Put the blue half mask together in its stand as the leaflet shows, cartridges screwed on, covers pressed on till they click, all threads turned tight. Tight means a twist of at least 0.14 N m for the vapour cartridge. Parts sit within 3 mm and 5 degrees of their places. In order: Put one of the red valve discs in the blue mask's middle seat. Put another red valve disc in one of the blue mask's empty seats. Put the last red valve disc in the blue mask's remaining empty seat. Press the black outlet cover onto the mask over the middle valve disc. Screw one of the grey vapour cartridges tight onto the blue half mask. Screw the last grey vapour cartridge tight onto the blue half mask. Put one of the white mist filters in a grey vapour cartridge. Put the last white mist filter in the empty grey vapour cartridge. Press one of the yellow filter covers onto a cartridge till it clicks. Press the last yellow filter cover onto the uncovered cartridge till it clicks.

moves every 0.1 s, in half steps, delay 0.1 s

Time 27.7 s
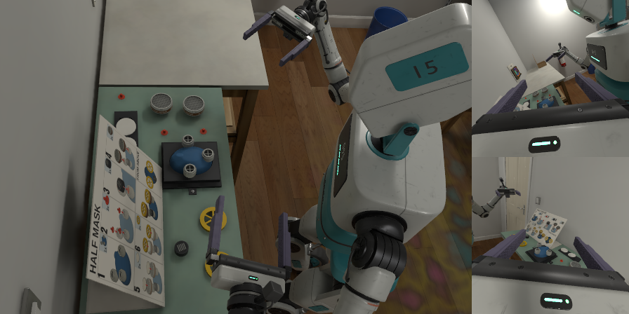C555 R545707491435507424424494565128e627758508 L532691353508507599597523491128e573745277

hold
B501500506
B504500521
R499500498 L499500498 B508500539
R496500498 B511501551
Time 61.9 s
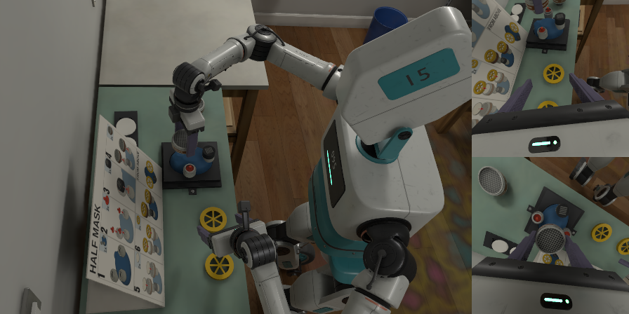C555 R495751431500600501550501413073e541699490 L521761373476577559593500537098e567732272

R521512448499466498500 L513540416497518499500
R511514472498478501500 L512540430500516500500
R505510488498490501500 L506532455500510500500
L503524477500506500500
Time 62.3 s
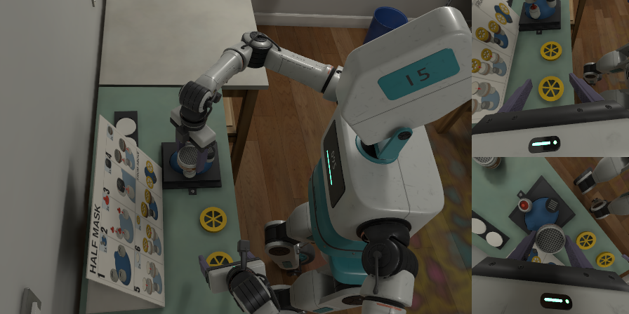C555 R499754421500600500569500428073e538701484 L524769355484578561597500526098e585723260

L502514492
L501506497
hold
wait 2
R501510502
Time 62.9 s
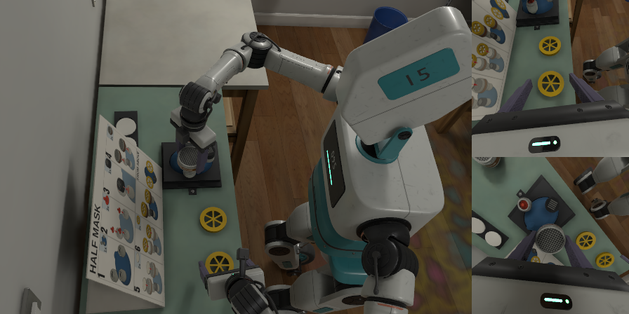C555 R499754421500600500569500428073e538701484 L524771354485578561597500524098e587722259

R501522502
R501526502
R501522502
R500516500
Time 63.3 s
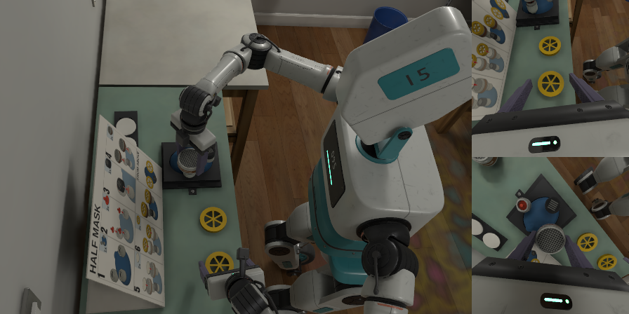C555 R499758421500600500569500427073e538703484 L524771354485578561597500524098e587722259

R500508500500504500500
R500506500500524500500
R500506500500548500500
R500506500500574500500
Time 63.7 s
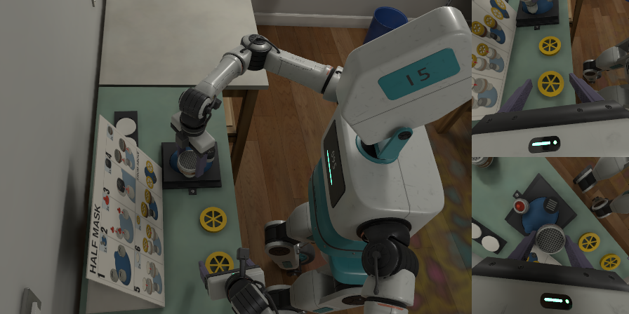C555 R499760421500600500563500422073e538704484 L524771354485578561597500524098e587722259

R500506500500594500500
R500506500500602500500
R500506500500606500500
R500506500500606500500
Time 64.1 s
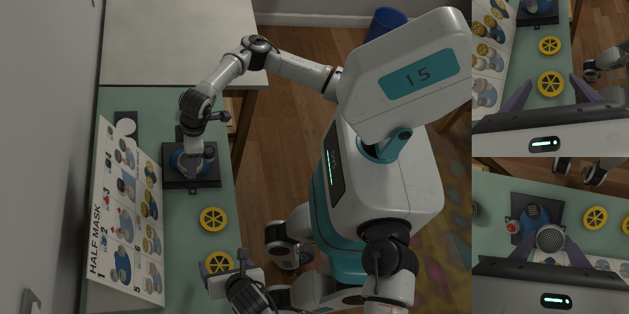C555 R499760421500600500504500400073e538704484 L524771354485578561597500524098e587722259

R500506500500606500500
R500506500500606500500
R500504500500604500500
R500504500500604500500
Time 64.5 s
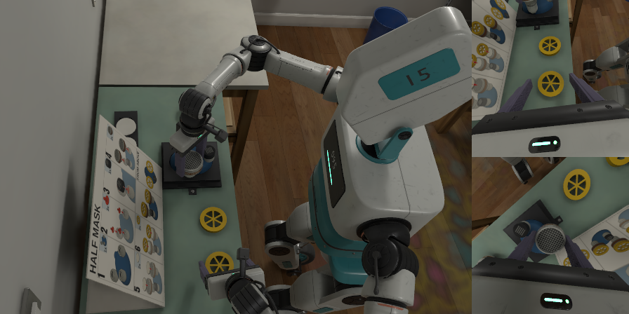C555 R499760421500600500431500428073e538704484 L524771354485578561597500524098e587722259

R500504500500606500500
R500504500500606500500
R500504500500606500500
R502502499500606500500
